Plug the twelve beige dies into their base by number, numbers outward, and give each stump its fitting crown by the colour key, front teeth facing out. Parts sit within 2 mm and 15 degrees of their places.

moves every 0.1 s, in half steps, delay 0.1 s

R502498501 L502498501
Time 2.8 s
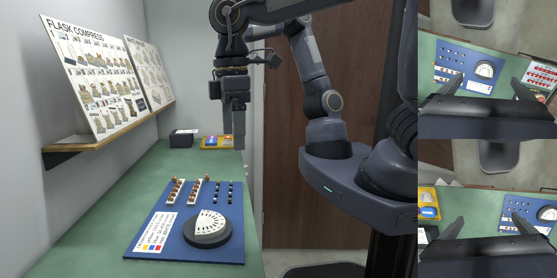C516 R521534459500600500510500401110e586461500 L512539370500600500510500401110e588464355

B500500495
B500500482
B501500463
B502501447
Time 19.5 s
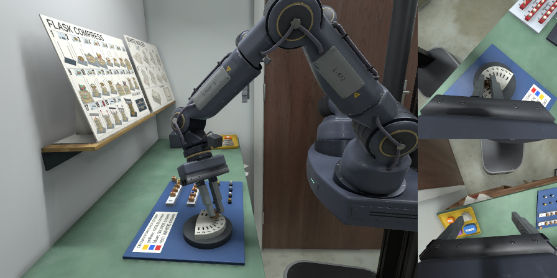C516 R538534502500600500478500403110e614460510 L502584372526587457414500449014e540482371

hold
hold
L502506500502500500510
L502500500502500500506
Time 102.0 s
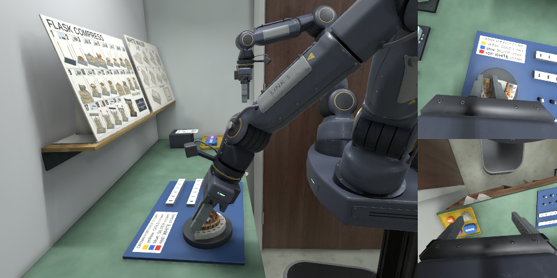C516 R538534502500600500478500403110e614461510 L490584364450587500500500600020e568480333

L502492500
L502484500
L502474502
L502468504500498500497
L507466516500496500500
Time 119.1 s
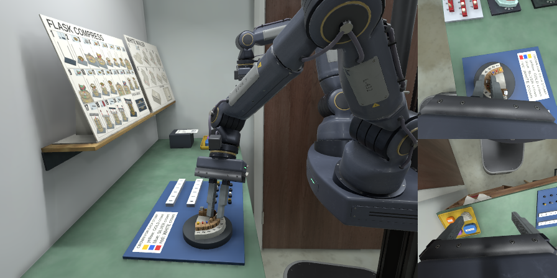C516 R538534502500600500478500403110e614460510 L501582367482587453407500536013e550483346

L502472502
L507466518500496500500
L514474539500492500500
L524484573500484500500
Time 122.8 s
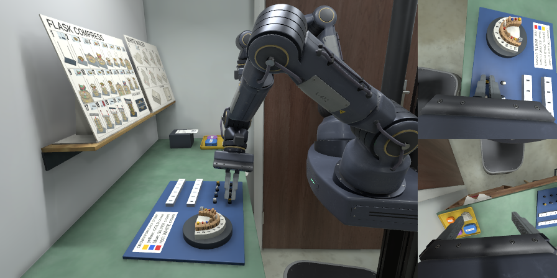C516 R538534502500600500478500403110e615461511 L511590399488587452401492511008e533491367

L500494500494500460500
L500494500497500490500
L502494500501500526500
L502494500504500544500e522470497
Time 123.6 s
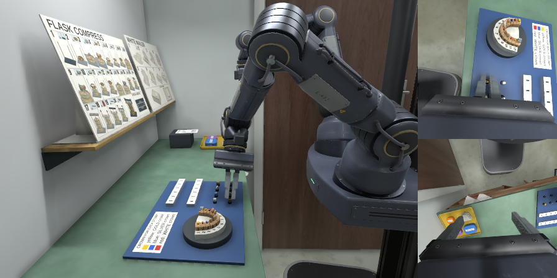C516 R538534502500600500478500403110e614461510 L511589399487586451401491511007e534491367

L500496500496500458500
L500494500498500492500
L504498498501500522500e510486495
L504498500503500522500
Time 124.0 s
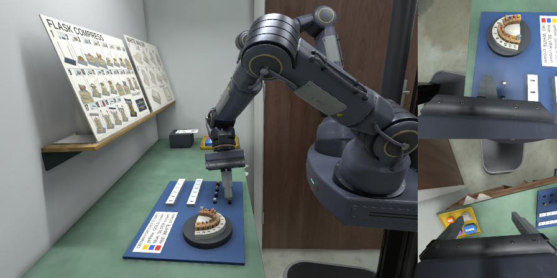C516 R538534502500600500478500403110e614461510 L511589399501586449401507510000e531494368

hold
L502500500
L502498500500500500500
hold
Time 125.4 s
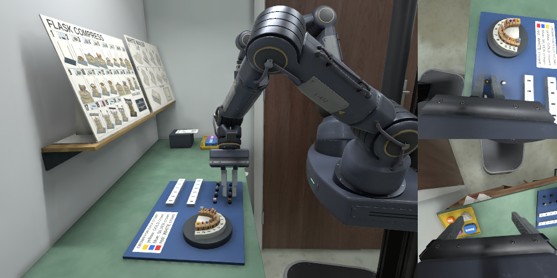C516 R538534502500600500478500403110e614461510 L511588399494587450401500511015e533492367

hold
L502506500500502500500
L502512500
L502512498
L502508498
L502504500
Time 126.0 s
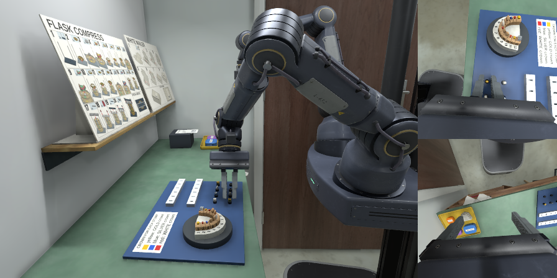C516 R538534502500600500478500403110e614461510 L511590399494587450401500512015e532493367

hold
hold
L502498498500500500485
hold
hold
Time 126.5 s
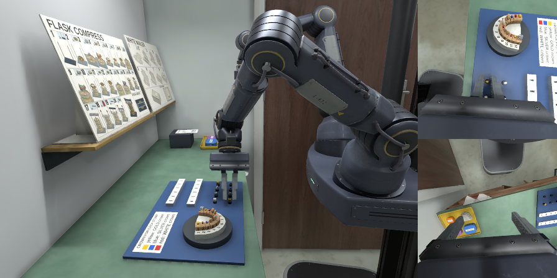C516 R538534502500600500478500403110e614461510 L511590399494587450401500512015e532493367

L502500500
hold
L502498500
L502496500
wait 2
L502496500501502520500
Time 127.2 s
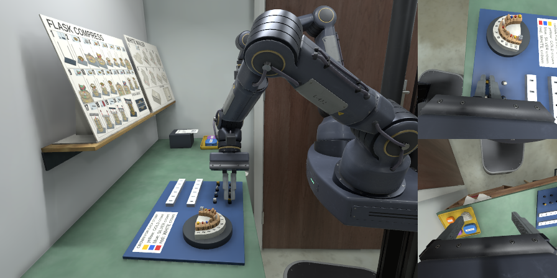C516 R538534502500600500478500403110e614461510 L511590399494587450401500512008e532493367

L502496500504502532500
L502496500500500508500
L502496500497498474500
L500496500494498456500
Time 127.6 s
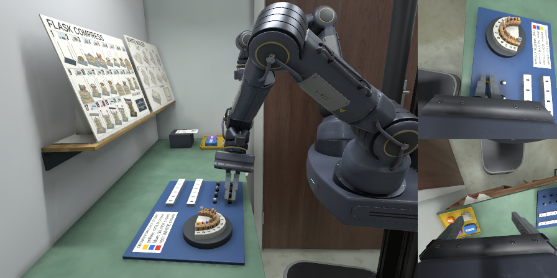C516 R538534502500600500478500403110e614461510 L511590399484586452401489512008e534491368

L500496500496500458500e476536501
L502496500500502492500
L502498500504502528500
L504498500505500546500
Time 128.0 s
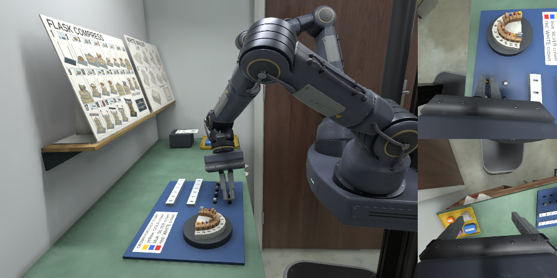C516 R538534502500600500478500403110e614461510 L511590399504586449401512512008e530495368

L504498500504498540500
L502498500502500508500
L502496500499500474500
L500498500494498456500e476534497
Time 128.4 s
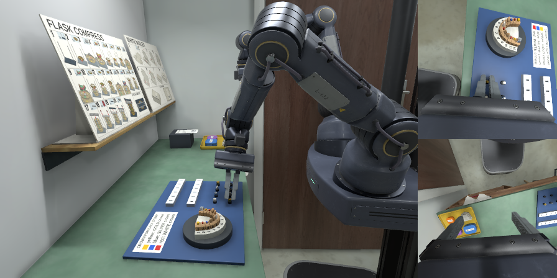C516 R538534502500600500478500403110e614461510 L511590399484586452401489512008e534490368

L500498500494500458500
L502496500499500490500
L502496500503500524500
L502496500503500526500
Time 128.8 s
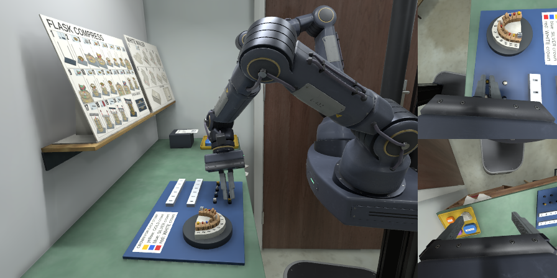C516 R538534502500600500478500403110e614460510 L511590399504586449401512512008e530495368

L502496500501500512500
hold
hold
L502498500501500516500
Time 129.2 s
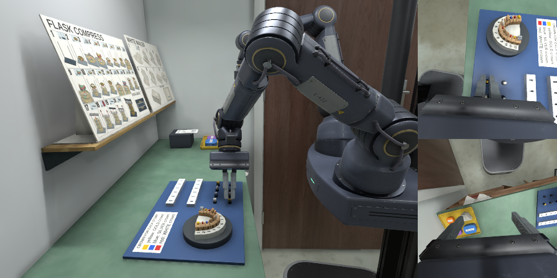C516 R538534502500600500478500403110e614460510 L511590399494587450401500512007e532492368

L502496500503500526500
L502496500500500508500
L500496500497500478500
L500496500496500464500
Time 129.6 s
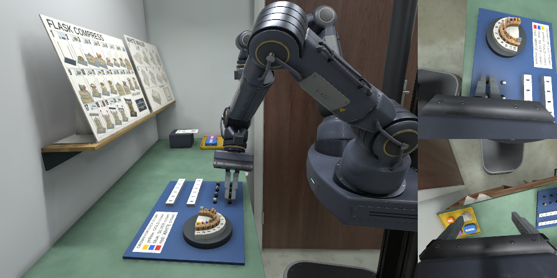C516 R538534502500600500478500403110e614460510 L511590399486586451401491512007e534490368

L500496500498500468500
L502498500500500494500
L502498500501500522500e510488495
L502498500504500536500
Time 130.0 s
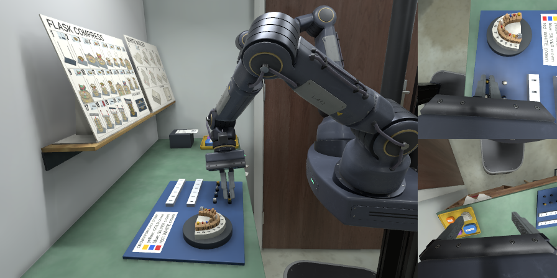C516 R538534502500600500478500403110e614460510 L511589399502586450401509512007e531493368

L502496498504500532500
L502496498500500506500
L500500496497500482500
L500500500497500480500
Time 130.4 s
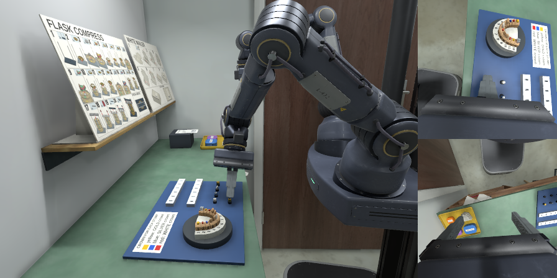C516 R538534502500600500478500403110e614461510 L511589399486586451401491512000e534490368

hold
L502500498500500498500
L502500498
L502498500
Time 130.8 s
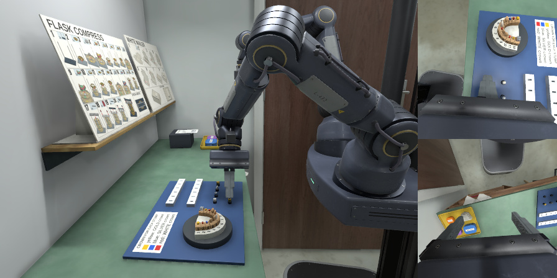C516 R538534502500600500478500403110e614461510 L511589399494587450401500512000e533491368

L502496500
L502492500500500500515
L502492500
L502494500
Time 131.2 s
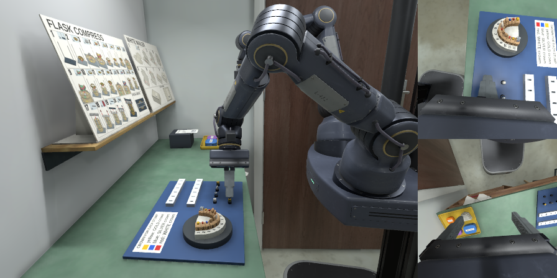C516 R538534502500600500478500403110e614461510 L511588399494587450401500512000e533491368

hold
L502498498
hold
hold
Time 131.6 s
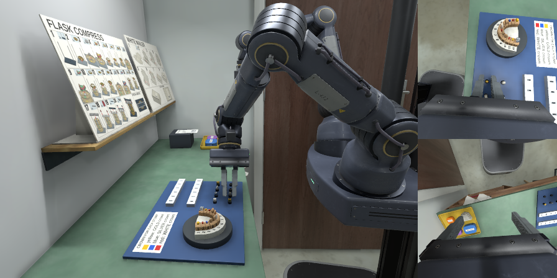C516 R538534502500600500478500403110e614461510 L511588399494587450401500512015e534490368

hold
L502508500500498500500
L502514498500494500500
L500514498
L500508498
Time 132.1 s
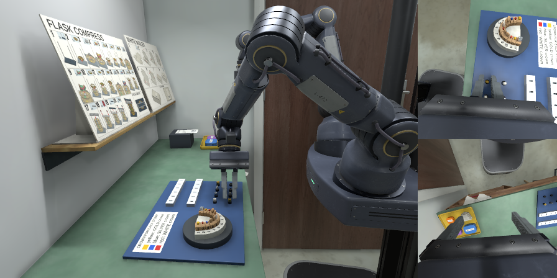C516 R538534502500600500478500403110e614461510 L511590399495587450400500510015e533491368

L502504500
hold
hold
L502500500500500500485
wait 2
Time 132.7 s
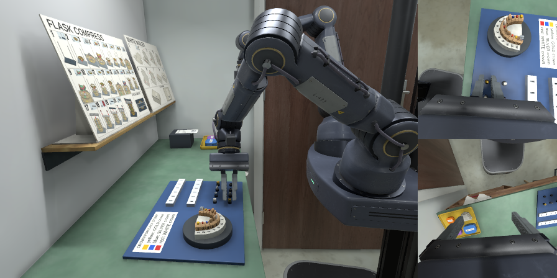C516 R538534502500600500478500403110e614461510 L511591399495587450400500509015e532492369

hold
hold
hold
L502498498500500498500
L500498500499500484500
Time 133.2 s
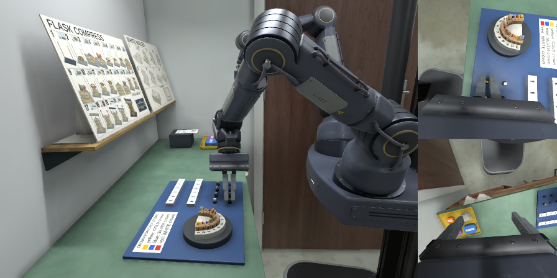C516 R538534502500600500478500403110e614461510 L511591399495587450400500509008e532492369

L500496500498500470500
L500496500496500464500
L498496500496500464500
L500496500499500476500
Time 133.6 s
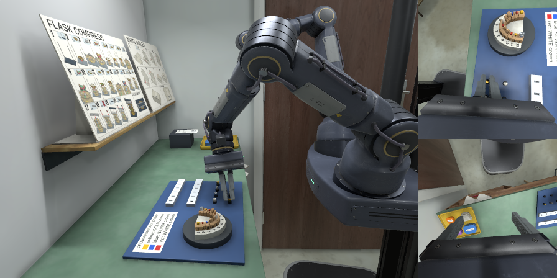C516 R538534502500600500478500403110e614461510 L511591399508586450401514509008e530496369

hold
hold
L500498498497502490500
L498498498497500480500
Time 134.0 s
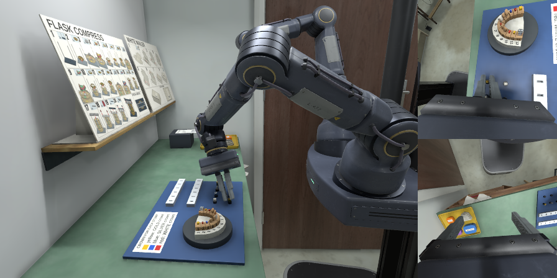C516 R538534502500600500478500403110e615461510 L511590399519584449404528509008e528499370

L498498498497500476500
L498498500497500478500
L498498500497502486500
hold
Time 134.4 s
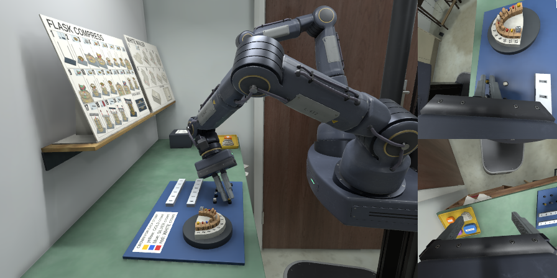C516 R538534502500600500478500403110e614461510 L511590399532579447409542508008e525503372

hold
L500500498503500516500e507488488
L502500498504500532500
L502500498504500542500
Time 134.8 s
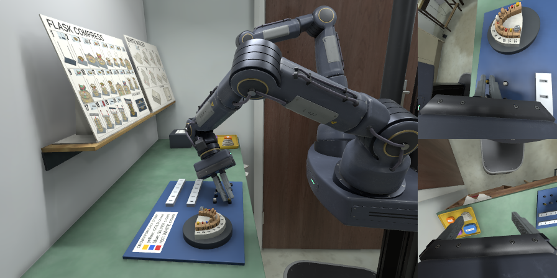C516 R538534502500600500478500403110e614461510 L511590399531579447409541509008e525503371

L502502498502500540500
L502502498504500540500
L502502498504500540500e522470493
L502500498504498540500
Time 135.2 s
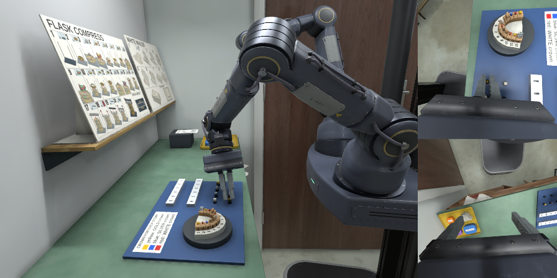C516 R538534502500600500478500403110e614461510 L511590399506586449401513510008e531494369

L504498498504498540500
L504498498504500540500
L504496498502500540500
L504496498502498538500
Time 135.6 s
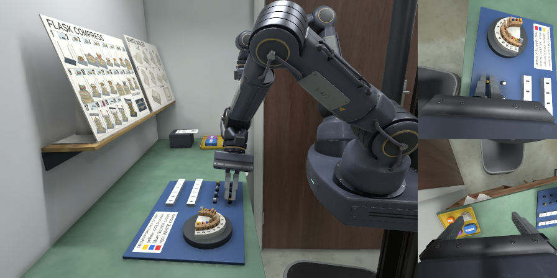C516 R538534502500600500478500403110e614461510 L511590399481586452402484510008e535488369

L504496498502498536500e501494514
L504496498504500532500
L504496498503500524500
L504496498501498514500
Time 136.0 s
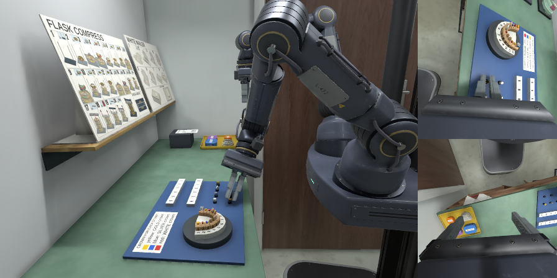C516 R538534502500600500478500403110e614461510 L512590399460579454409459509008e536487372

L504496498498498506500
hold
hold
L502498498497500484500
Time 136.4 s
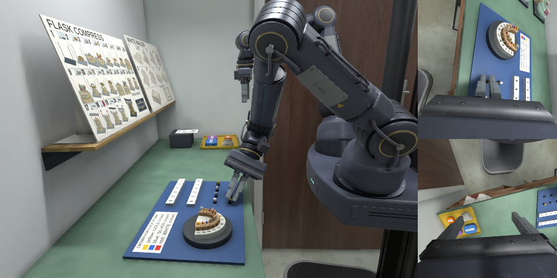C516 R538534502500600500478500403110e614461510 L512590399455577455412453508008e535487374

L502498498496500468500
L500500498496500460500
L500500498496500460500
L500502498496500460500
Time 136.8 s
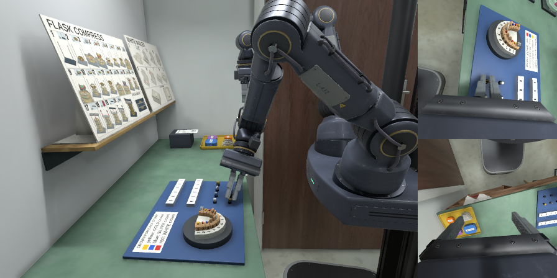C516 R538534502500600500478500403110e614461510 L512590399469583453405470509008e536486371

L500502498496500460500
L500502498496500458500e477532491
L498502498496500458500
L498502498496500458500
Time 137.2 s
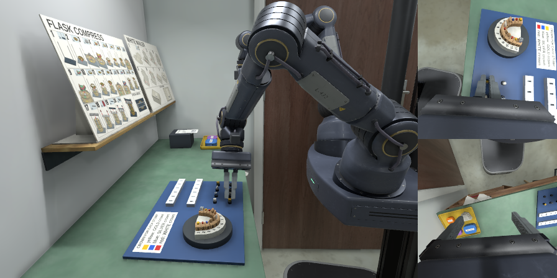C516 R538534502500600500478500403110e614461510 L511590399494587450400498509007e533490369

L498500498498502460500
L498500498498502460500
L498500498498500462500
L500502496496500466500
